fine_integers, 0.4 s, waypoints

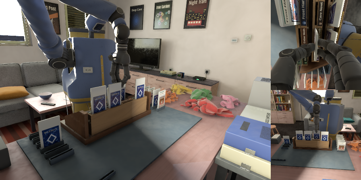R 532 62 222, -3 -1 -100, -92 -40 3, 1, tips 0 -12 176, 15 12 178, -15 12 178. Base. Camera 1341 -219 436, -87 40 -28, 41 91 4
53233,6246,22158,26079,-17033,-224,135,0,-1215,17613,1517,1153,17786,-1517,1186,17769,0,0,0

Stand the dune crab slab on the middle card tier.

53174,6265,21238,26080,-17037,-226,0,0,390,16895,1517,-239,17187,-1517,-100,17255,5,4,-1
